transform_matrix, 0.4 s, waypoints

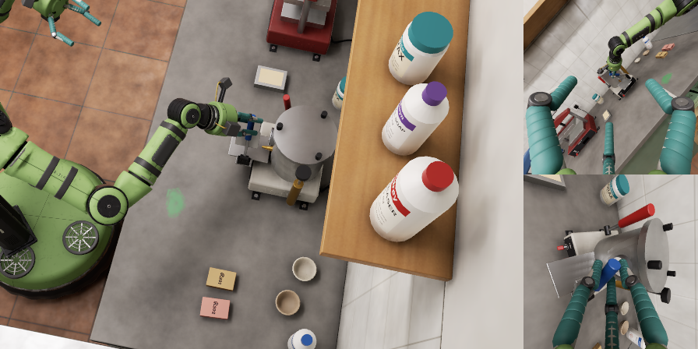R 646 -421 218, 75 -27 -61, 59 -14 79, 28. L 396 -38 372, 36 -93 -7, -91 -33 -26, 102. Camera 174 -919 1608, 27 25 -93, 82 -56 9
right matrix: 0.300 0.594 0.746 0.646 0.952 -0.136 -0.274 -0.421 -0.061 0.793 -0.607 0.218; gripper: 0.028
left matrix: -0.216 -0.907 0.362 0.396 -0.155 -0.334 -0.930 -0.038 0.964 -0.257 -0.069 0.372; gripper: 0.102

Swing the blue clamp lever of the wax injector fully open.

right matrix: 0.496 0.408 0.766 0.616 0.835 -0.465 -0.293 -0.452 0.237 0.786 -0.571 0.233; gripper: 0.024
left matrix: -0.216 -0.907 0.362 0.395 -0.157 -0.334 -0.929 -0.039 0.964 -0.258 -0.070 0.372
